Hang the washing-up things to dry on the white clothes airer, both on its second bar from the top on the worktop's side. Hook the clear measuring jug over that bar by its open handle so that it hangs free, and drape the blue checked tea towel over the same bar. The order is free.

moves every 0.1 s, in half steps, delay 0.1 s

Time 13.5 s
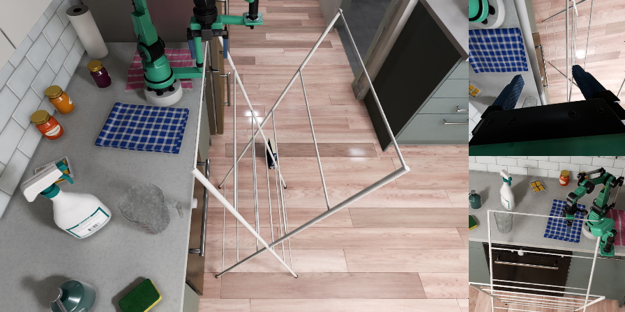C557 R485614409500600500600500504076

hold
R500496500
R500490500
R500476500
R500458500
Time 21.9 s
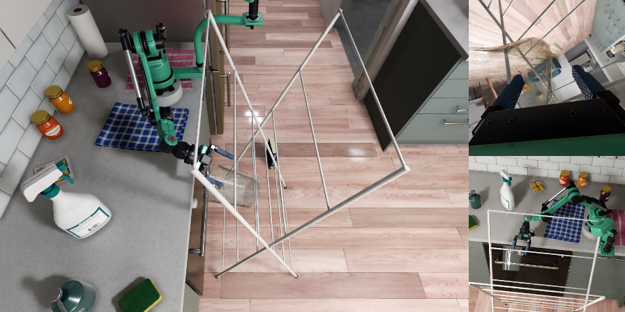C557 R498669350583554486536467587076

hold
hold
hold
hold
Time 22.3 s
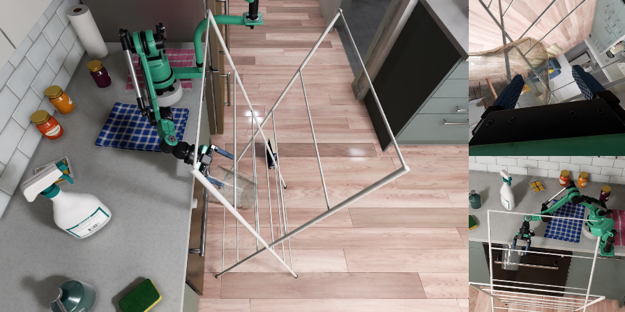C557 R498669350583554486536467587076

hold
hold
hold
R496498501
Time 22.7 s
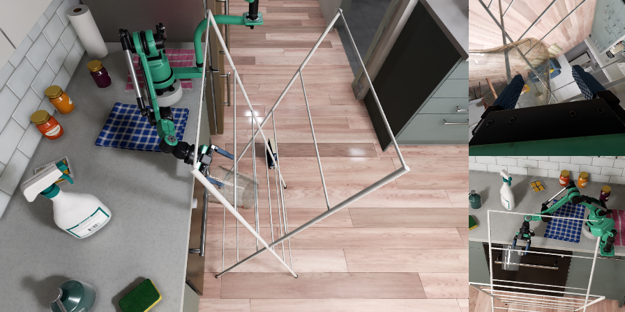C557 R498669350583554486536467587076

R489492502
R473482505
R456472507
R444468513504502503500
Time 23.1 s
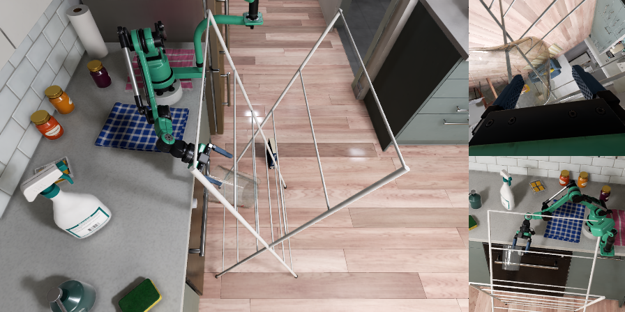C557 R495667350583554486536467587076

R443470521507508507500
R447484532513516515500
R452498543520522522500
R457508552525528528500
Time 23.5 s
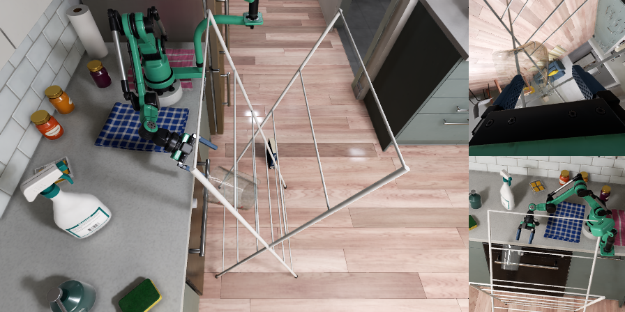C557 R483662355579559484543465583076

R458512557528532532500
R457514559530534533500
R457514559530532533500
R459514559530532533500
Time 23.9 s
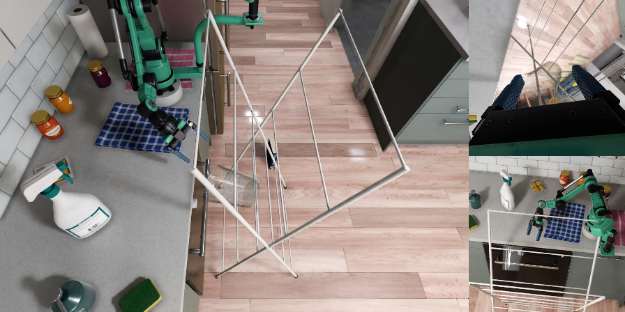C557 R474664366560578482568462563076

R459512559530532533500
R457512563530534535500
R457510563530534535500
R457510563530532533500
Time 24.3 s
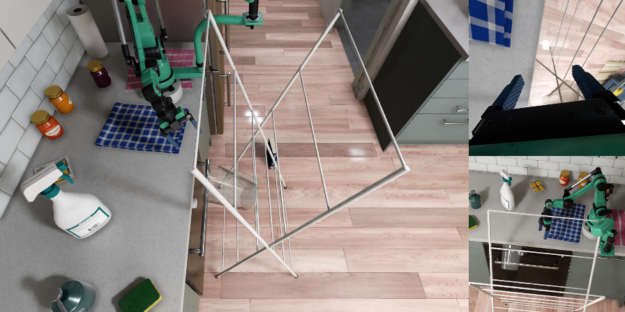C557 R465666379536593489588470537076

R459510563530532533500
R459508563528532532500
R459508563529532530500
R461508560529532530500
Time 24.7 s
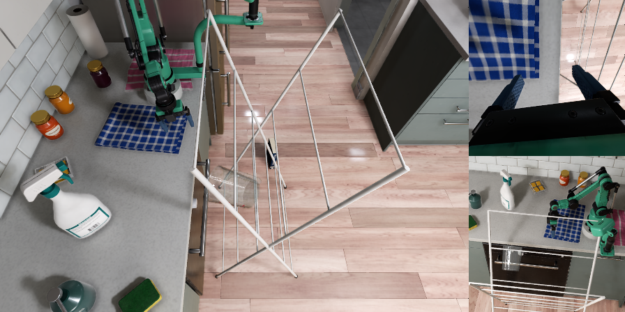C557 R456668392512599504599488510076

R467506551523526525500
R478502536517518518500
R488500520510510510500
R494500507
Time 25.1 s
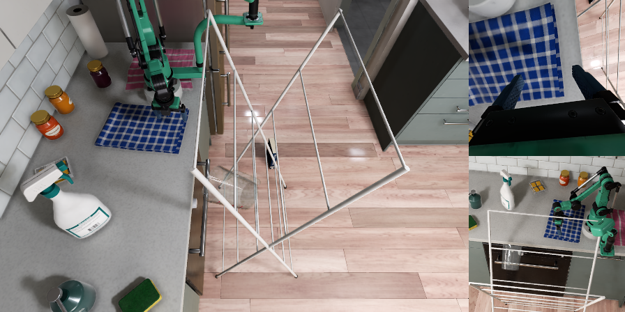C557 R449669403496598520599506491076

hold
hold
hold
hold
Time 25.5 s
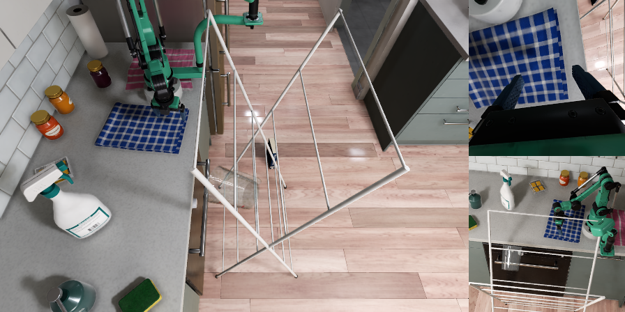C557 R449669404495597522599508489076

hold
hold
hold
hold
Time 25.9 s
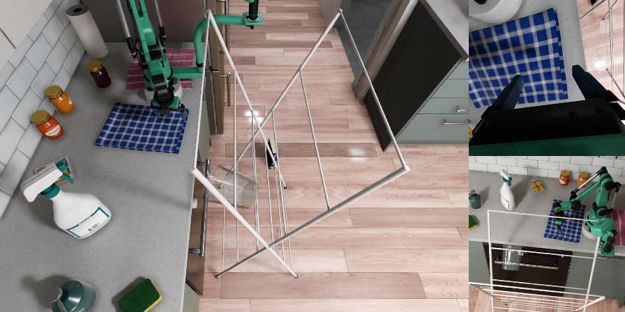C557 R449669404495597522599508489076

hold
hold
hold
hold
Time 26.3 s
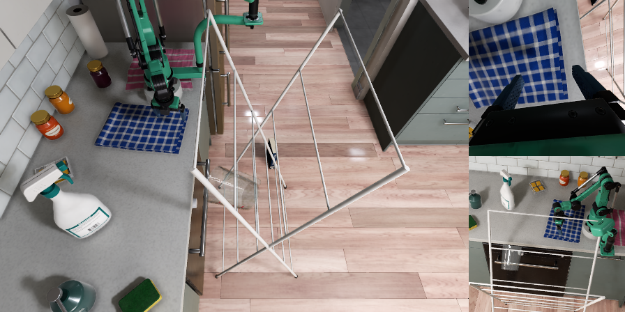C557 R449669404495597522599508489076

hold
hold
hold
hold
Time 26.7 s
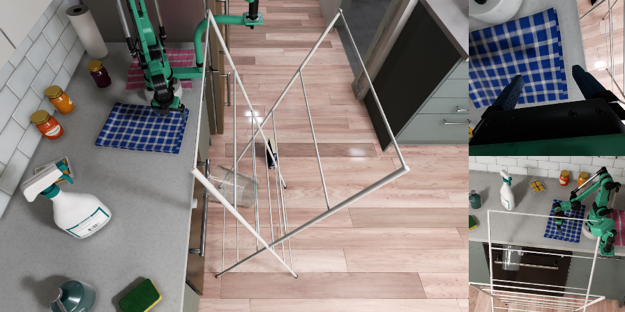C557 R449669404495597522599508489076

hold
hold
hold
hold
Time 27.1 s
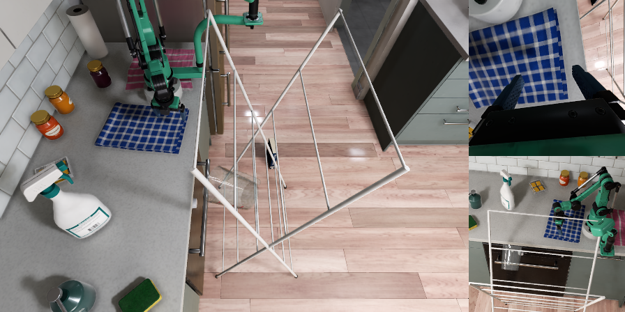C557 R449669404495597522599508489076

hold
hold
hold
hold
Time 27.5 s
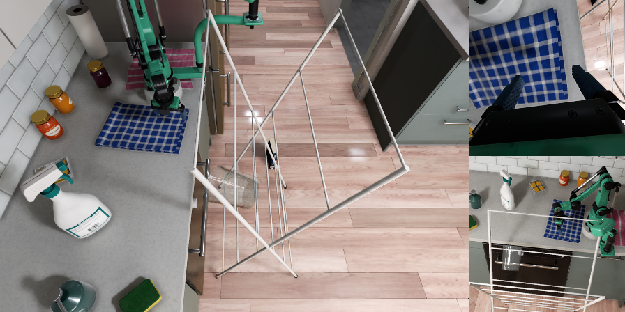C557 R449669404495597522599508489076

hold
hold
hold
hold
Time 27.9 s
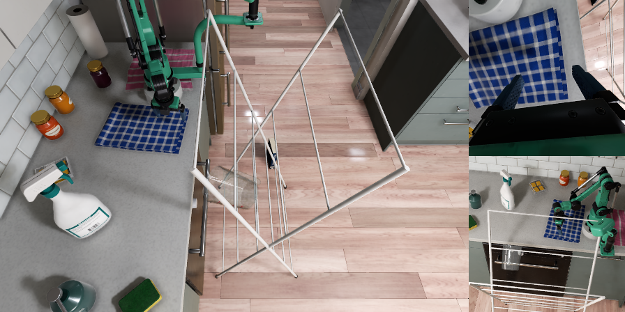C557 R449669404495597522599508489076

hold
hold
hold
hold
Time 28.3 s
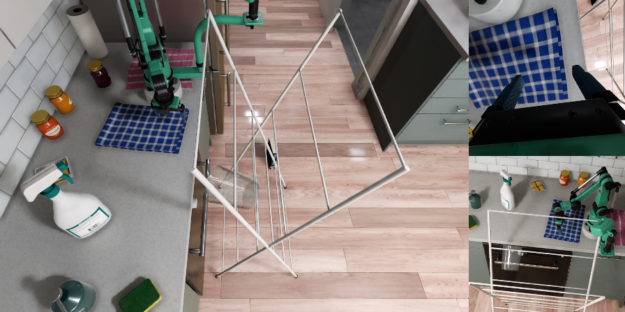C557 R449669404495597522599508489076

hold
hold
hold
hold
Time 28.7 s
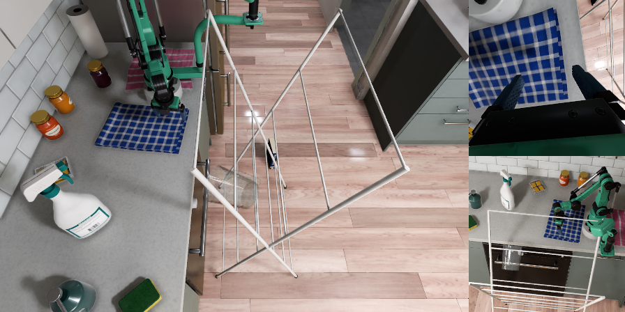C557 R449669404495597522599508489076

hold
hold
hold
hold
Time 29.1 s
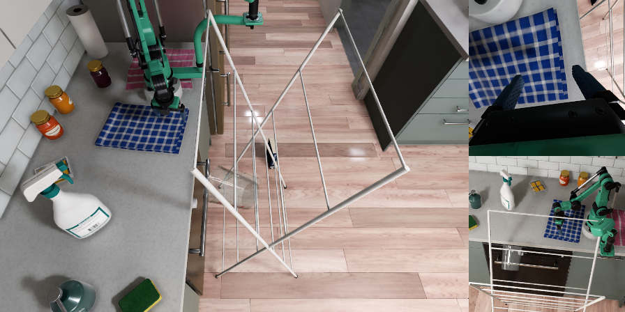C557 R449669404495597522599508489076

hold
hold
hold
hold
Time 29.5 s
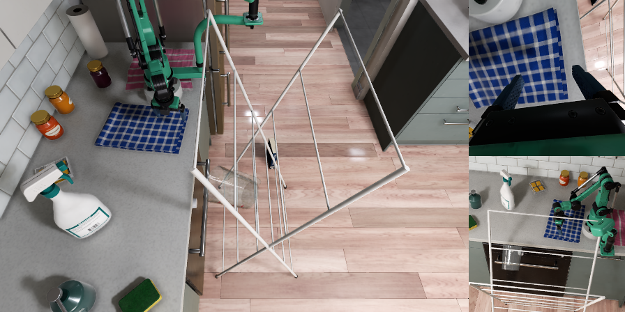C557 R449669404495597522599508489076

hold
hold
R500508500
R500518502
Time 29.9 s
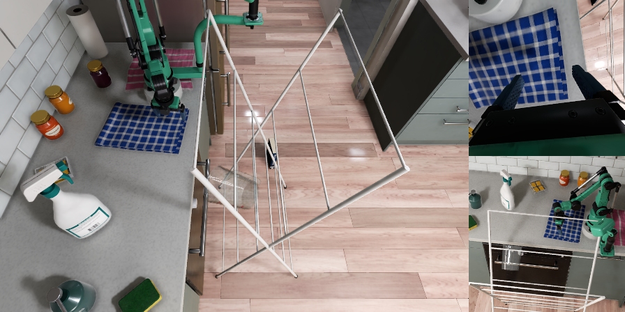C557 R449669404495597522599508489076

R500536502
R500552500
R500558500
R498554500
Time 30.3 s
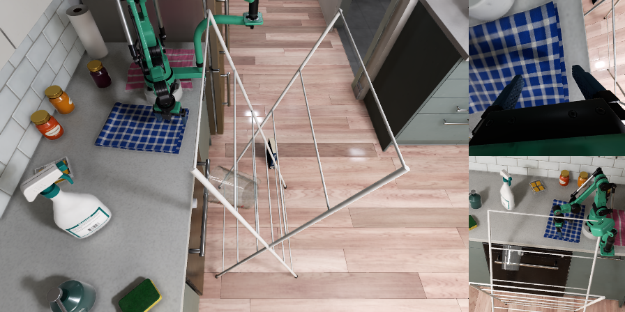C557 R449677404495597522599508489076

R498544500500498500500
R500532500
R500518500
R500508500
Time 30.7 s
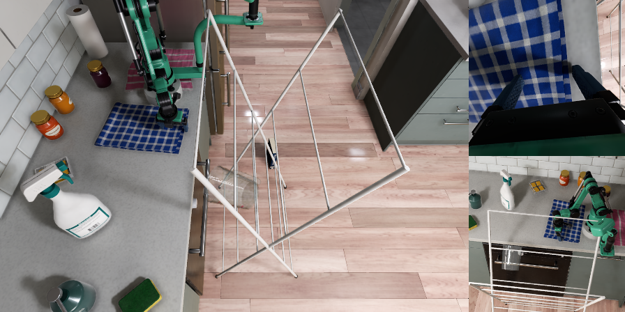C557 R448686404495597522599508490076

R500504500
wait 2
R500502500500500502460
R500502500500500502460
R500502500500500502460
hold
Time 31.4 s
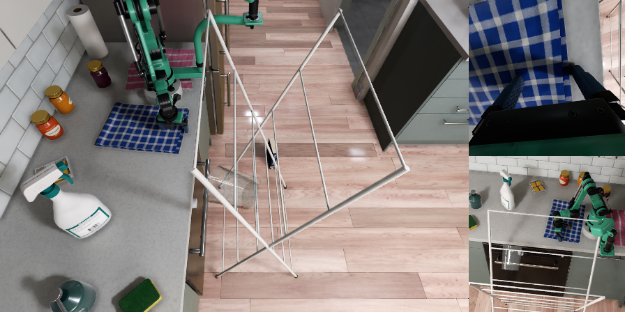C557 R448687404495598522599507490076

R500502500502500502460
R500500500502500502460
R500500500500500500490
R500500500500500500490
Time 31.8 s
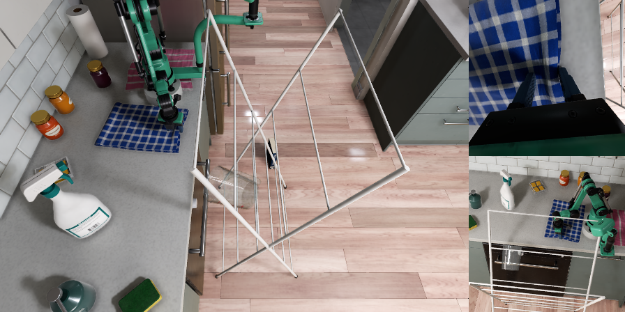C557 R448687404494597522599508490036

R500500500500500500490
R500502500500500500490
R500502500500500500490
R500500500500500500492
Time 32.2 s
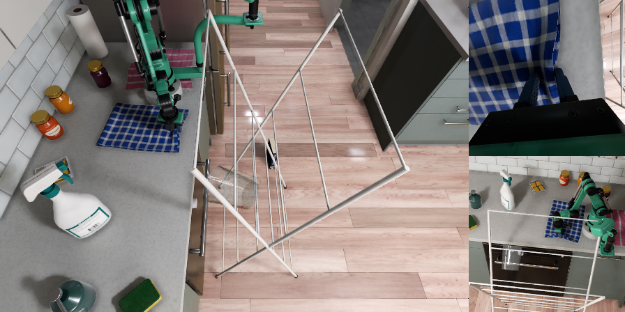C557 R448688404494597522599508490016

R500500500500500500494
R500502500500500500494
R500502500500500500494
hold
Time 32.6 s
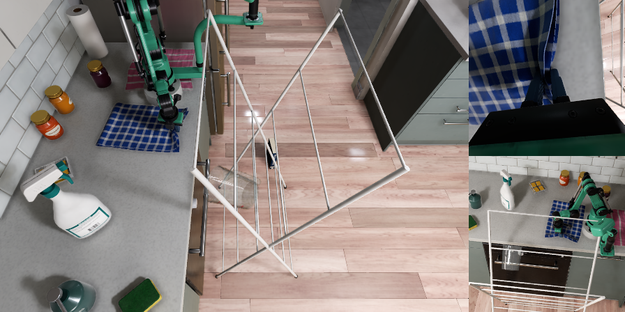C557 R448687404494597522599508490007

hold
R500500500
hold
R500496500
R500492500
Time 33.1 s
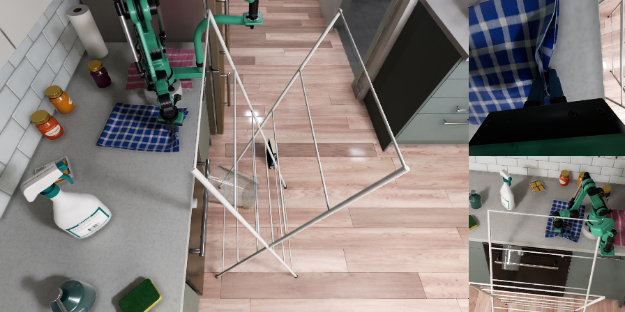C557 R448687404494597522599508490007

R500488500
R500482500
R504470501499500494500
R510458500499500485500
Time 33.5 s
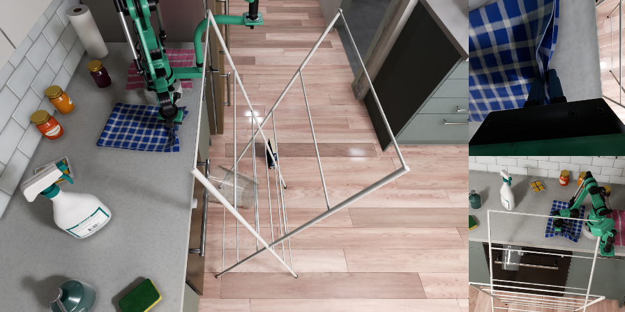C557 R448685404494597522599508490007

R522446500499498473500
R531440500499498463500
R535438499499498457500
R535440499498498459500
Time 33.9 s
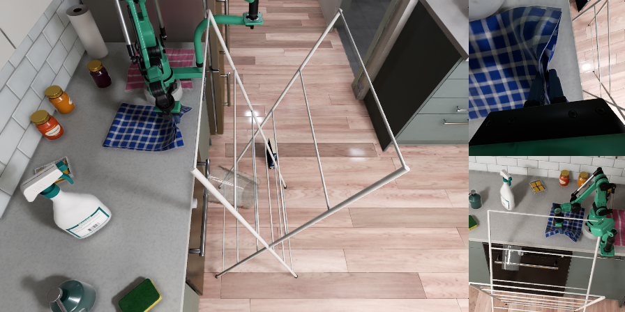C557 R452674404511597521599491491007

R524456501498498471500
R514474501500498482500
R506490499500498492500
hold
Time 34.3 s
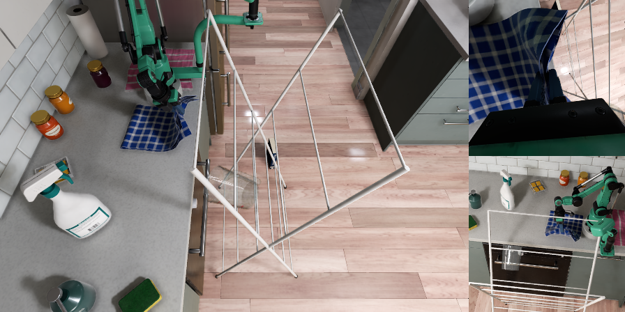C557 R458664404532593521595469493007

hold
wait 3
R500500500500500498500
R504498501501500496500
R508494500499500494500
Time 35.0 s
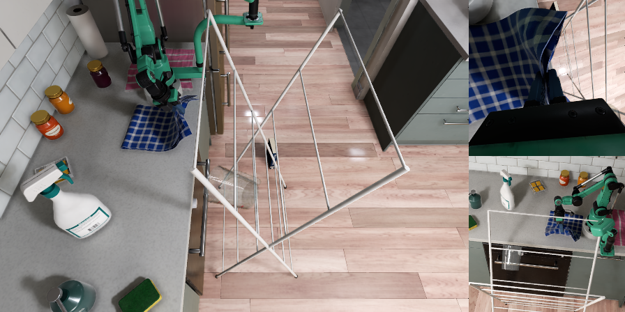C557 R458664404533592521594467493007

R520486500499500484500
R535474501498498471500
R549462500498496459500
R559454500497496453500
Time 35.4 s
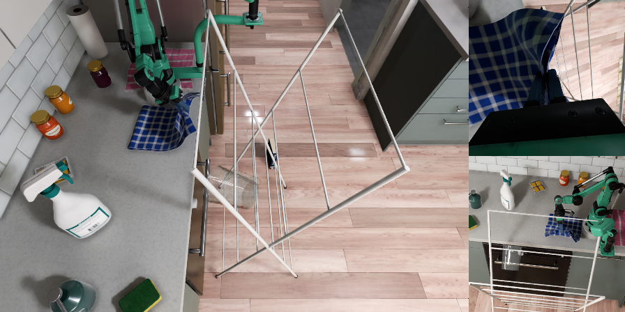C557 R463660404546586520588454494007

R563450501498496449500
R563450501498496449500
R561450500498496449500
R563448501499496447500
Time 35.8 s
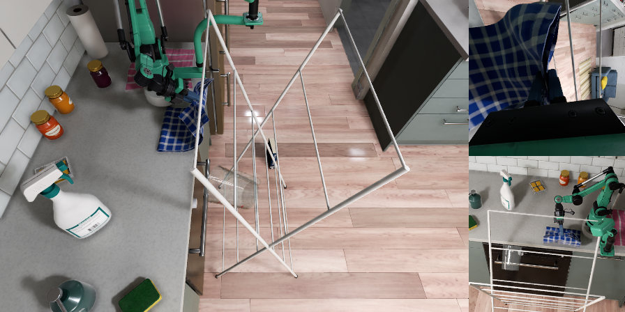C557 R477650404574564521566425498007

R561450500498496449500
R561452500498498451500
R567460499499498457500
R575476501500498467500
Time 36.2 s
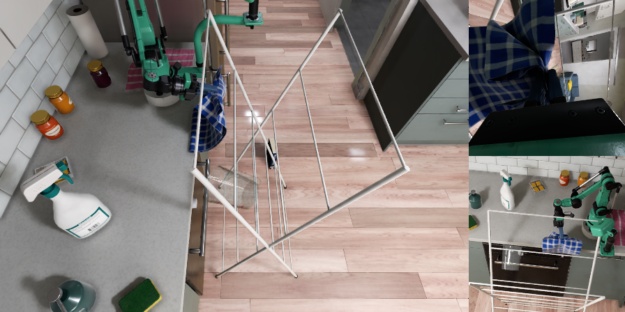C557 R490640404591535522536407500006

R582492500500498480500
R584502501500500490500
R584512501500500502500
R580520500499500516500
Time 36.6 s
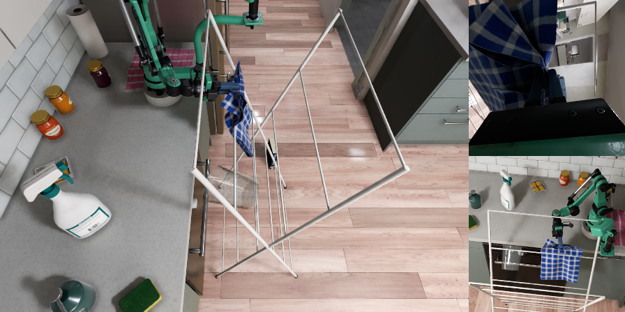C557 R507638404594523523524403500006

R571526500498502528500
R559532500499502536500
R547538499500500543500
R535542499500500549500
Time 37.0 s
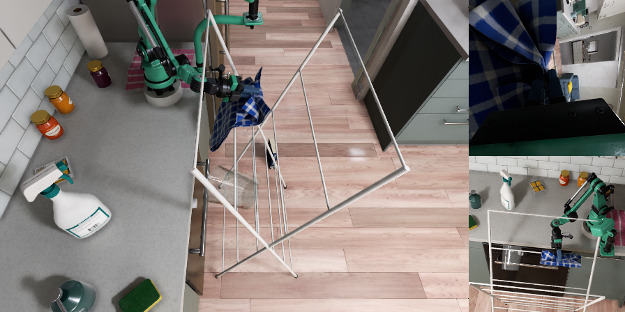C557 R521645404587543523544410501006

R525544499500500551500
R515548499498500553500
R508550500498500549500
R502550500499500545500
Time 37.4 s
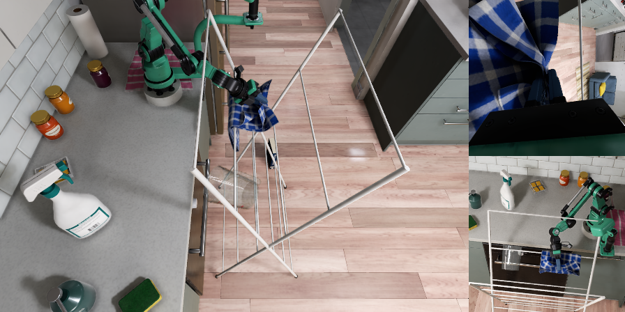C557 R526654404566572522574432502006

R500542500499500536500
R498524500500500522500
R498512500500500512500
R500504500
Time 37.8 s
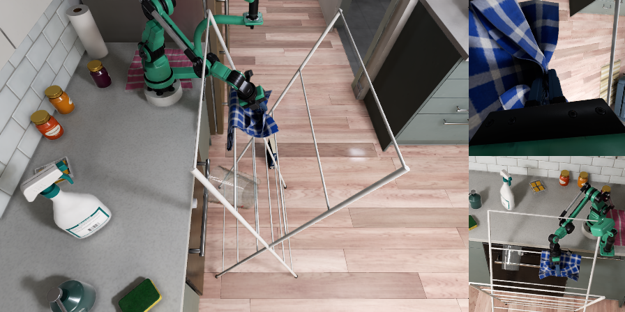C557 R526661404548585522587451502006

hold
hold
hold
hold
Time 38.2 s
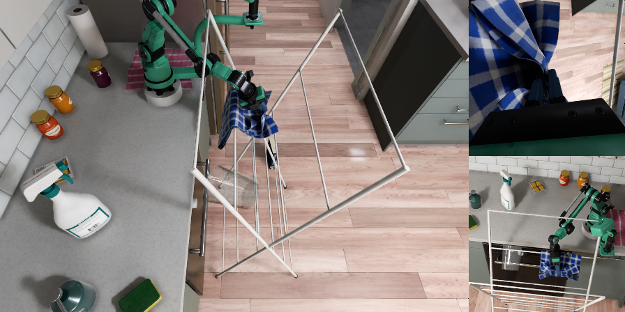C557 R526662404547586522587452502006

hold
hold
hold
hold
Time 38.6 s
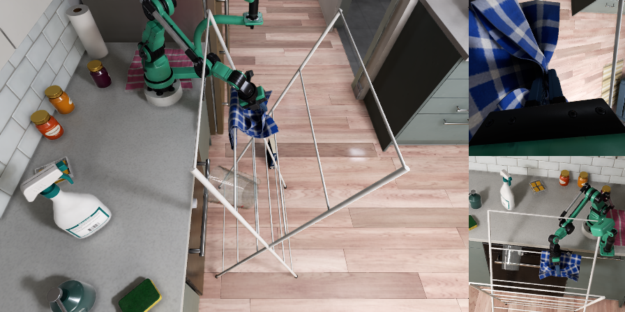C557 R526662404547585522587451502006

hold
hold
hold
hold
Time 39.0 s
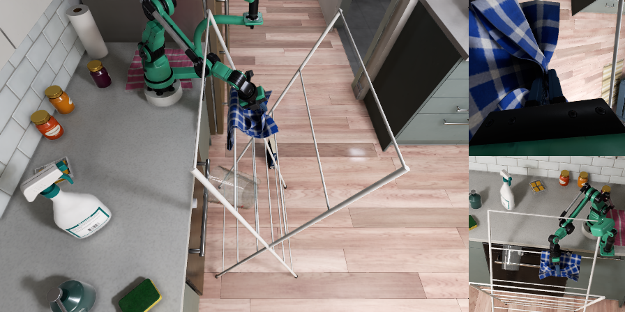C557 R526662404547585522587451502006

hold
hold
hold
hold
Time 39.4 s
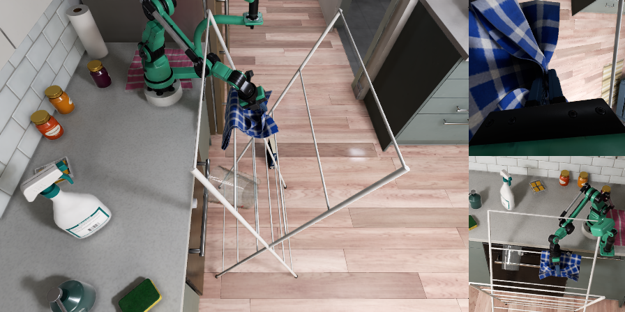C557 R526662404547585522587451502006

hold
hold
hold
hold
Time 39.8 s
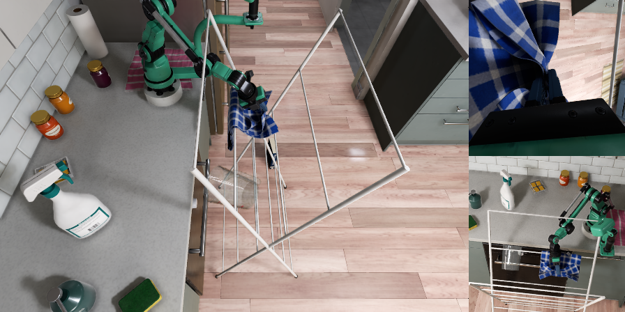C557 R526662404547585522587451502006

hold
hold
hold
hold
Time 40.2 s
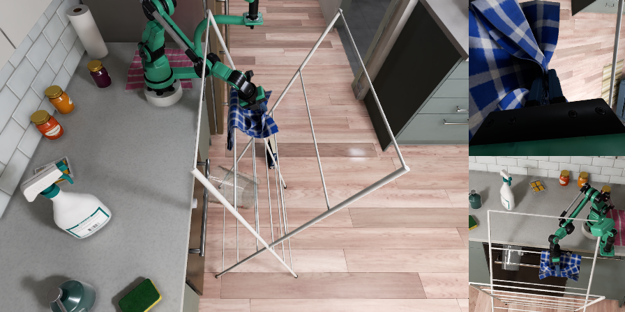C557 R526662404547585522587451502006

hold
hold
hold
hold
